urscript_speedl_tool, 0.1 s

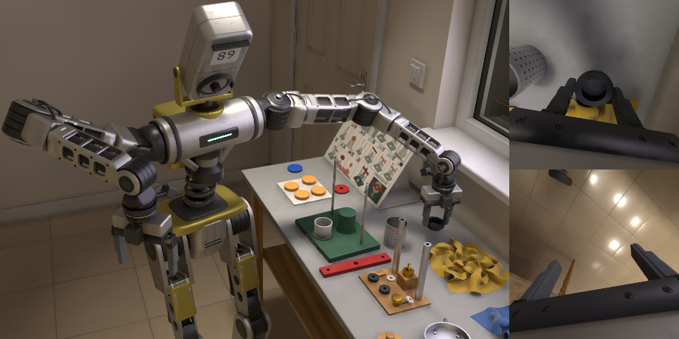R -230 753 964, 0 100 0, 94 0 -35, 110. L 556 1005 1488, -2 100 3, 99 1 16, 57. Base. Camera 1074, 0 48 88, 100 1 0

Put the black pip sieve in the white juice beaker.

speedl(in_tool([0.000, 0.000, 0.000, 0.00, 0.00, 0.00]), a=5) # right
rq_move(0) # right
speedl(in_tool([-0.061, -0.175, -0.151, 0.09, 0.11, 0.51]), a=5) # left
rq_move(141) # left
set_base([0.000, 0.000, 0.00])
